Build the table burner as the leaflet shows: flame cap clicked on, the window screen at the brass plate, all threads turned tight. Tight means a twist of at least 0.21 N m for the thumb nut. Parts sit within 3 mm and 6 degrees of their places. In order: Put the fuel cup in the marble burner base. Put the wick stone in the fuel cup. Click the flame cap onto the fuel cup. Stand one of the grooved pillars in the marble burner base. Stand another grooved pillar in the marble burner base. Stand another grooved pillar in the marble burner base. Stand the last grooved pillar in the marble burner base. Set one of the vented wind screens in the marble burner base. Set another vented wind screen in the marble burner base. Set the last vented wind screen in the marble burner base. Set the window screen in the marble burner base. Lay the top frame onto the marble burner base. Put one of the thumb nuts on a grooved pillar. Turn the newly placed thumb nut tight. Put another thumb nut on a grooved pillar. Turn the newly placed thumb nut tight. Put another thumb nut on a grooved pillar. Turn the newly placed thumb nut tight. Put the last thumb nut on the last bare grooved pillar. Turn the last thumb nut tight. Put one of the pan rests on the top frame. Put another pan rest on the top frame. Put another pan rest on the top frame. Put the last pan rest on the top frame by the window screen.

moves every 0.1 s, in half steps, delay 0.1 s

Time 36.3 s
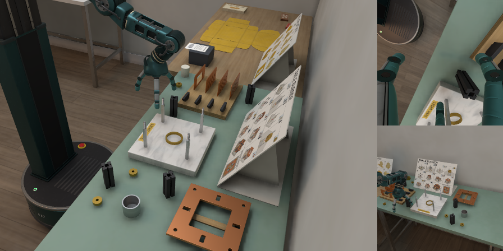C538 R478670516500600500592500460148t500416653i573542653m427542653e438587531

hold
R509500508505512496500t500506500i495497500m505497500
R522500518511532490500t500512500i490494500m510494500
R534492526516552489500i490494500m510494500
R539482531524568491500t500509500i491495500m509495500
R539464520523580498500t500506500i491495500m509495500
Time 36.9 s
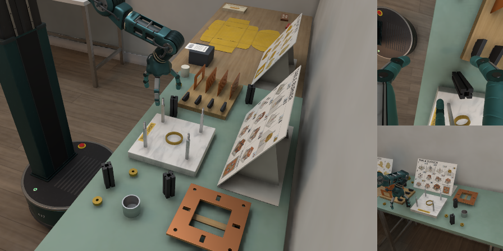C538 R484669520507599508577500436128t500427653i563536653m437536653e437587529

R539448501518586504500t500505500i491495500m509495500
R531434472505584508500t500505500i491495500m509495500
R521426447489580510500t500507500i491495500m509495500
R502424433478578512500t500508500i490495500m510495500
R485424425469578512500t500508500i490494500m510494500
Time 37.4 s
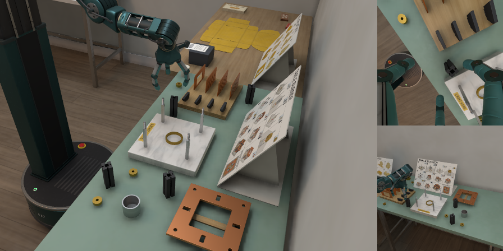C538 R492653514509600504511503401102t500437653i550529653m450529653e432592526

R465430424468580510500t500508500i490494500m510494500
R443440429470582510500t500508500i490494500m510494500
R430458435481584507500t500508500i496497500m504497500
R426478437492588502500t500508500i495497500m505497500
R421492442503588499500t500511500
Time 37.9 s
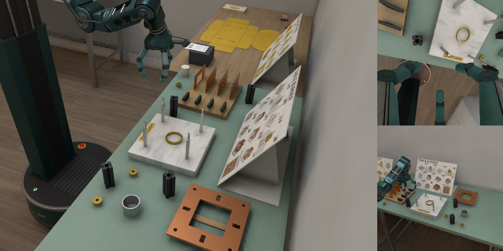C538 R479637495493598480441480422075t500449653i538522653m462522653e422601526

R416498446509588496500t500503499i493496498m507496498
R411496450512588496500t500514497i480489494m520489494
R409490457512588496500t500504500i500500499m500500499
R407490464511588493500t500510499i494496499m506496499
R407494468506588490500t500497501i510506503m490506503
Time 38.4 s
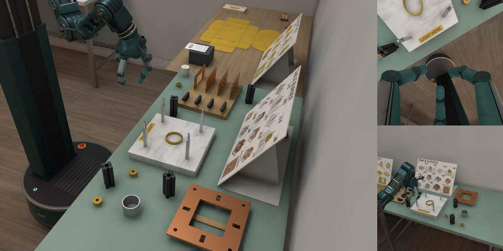C538 R456636482488599499401488490050t500462652i527515650m473515650e407609522

R411502468502582489500
R417516470495572490500t500496501
R430524476493556493500
R451524484492536495500
R473516490494518499500
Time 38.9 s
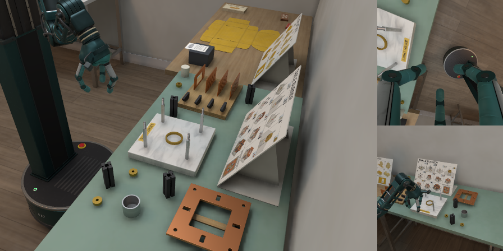C538 R434638474500600502415498552063t500460653i534520653m466520653e391617527

R490508496
hold
R500502500500500500500
hold
hold
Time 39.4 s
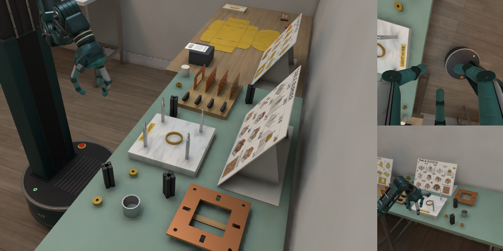C538 R432640473500600501418500557063t500460653i534520653m466520653e389619530

B500500495
B502500482
B504500464
R499500497 B505500448
B505500440
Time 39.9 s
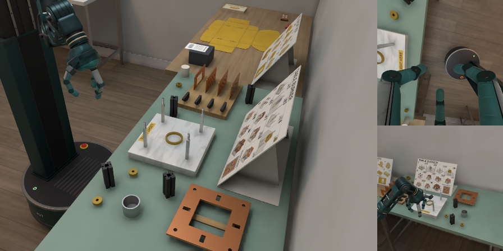C538 R428640469500600500420500561063t500460653i534520653m466520653e387619528

B506500439
B505500445
B504500458
B502500476
B503500495
